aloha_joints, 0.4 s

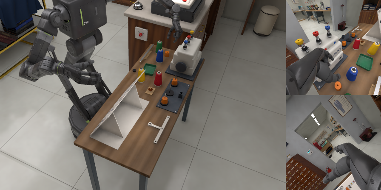R joints 12 49 19 109 -94 44 -121, 501 -351 487, 46 88 -7, 89 -46 6, 96, tips 15 -12 123, 21 106 124, 4 106 125, -13 107 122, -28 104 102. L joints 28 87 -56 77 150 -49 -50, 371 497 180, -10 -48 -87, -97 24 -2, 36, tips 15 -12 125, 15 -82 126, 7 -43 74, -10 -40 66, -21 -39 60. Torso joints 385. Base. Camera 1235 -917 1240, -43 55 -71, 77 64 3
[0.485, 1.523, -0.978, 1.339, 2.615, -0.853, -0.876, 0.37, 0.015, -0.012, 0.125, 0.015, -0.082, 0.126, 0.007, -0.043, 0.074, -0.010, -0.040, 0.066, -0.021, -0.039, 0.060, 0.211, 0.848, 0.327, 1.895, -1.635, 0.775, -2.115, 1.00, 0.015, -0.012, 0.123, 0.021, 0.106, 0.124, 0.004, 0.106, 0.125, -0.013, 0.107, 0.122, -0.028, 0.104, 0.102, 0.385, 0.000, 0.000, 0.000]

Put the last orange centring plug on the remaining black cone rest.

[0.377, 1.409, -1.009, 1.174, 2.665, -0.870, -1.170, 0.37, 0.015, -0.012, 0.125, 0.015, -0.082, 0.126, 0.007, -0.043, 0.074, -0.010, -0.040, 0.065, -0.021, -0.039, 0.060, 0.212, 0.849, 0.327, 1.895, -1.635, 0.775, -2.115, 1.00, 0.015, -0.012, 0.123, 0.021, 0.106, 0.124, 0.004, 0.106, 0.125, -0.013, 0.107, 0.122, -0.028, 0.104, 0.102, 0.385, 0.000, 0.000, 0.000]
